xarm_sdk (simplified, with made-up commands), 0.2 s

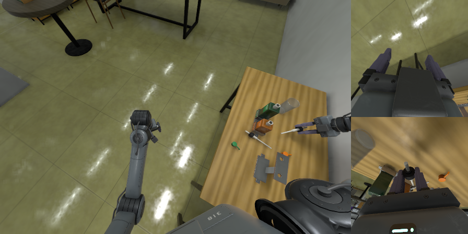R 148 -751 808, 29 25 -92, -96 12 -27, 29. L 462 31 768, 0 0 -100, 0 -100 0, 94. Camera 216 -23 1431, 39 -16 -91, -38 -92 0
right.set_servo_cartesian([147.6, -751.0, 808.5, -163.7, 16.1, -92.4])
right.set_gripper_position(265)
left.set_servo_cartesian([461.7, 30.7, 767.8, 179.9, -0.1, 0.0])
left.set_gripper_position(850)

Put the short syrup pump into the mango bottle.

right.set_servo_cartesian([153.7, -742.3, 818.9, -158.7, 12.2, -84.7])
right.set_gripper_position(211)
left.set_servo_cartesian([461.8, 31.0, 767.8, 179.9, -0.1, 0.1])
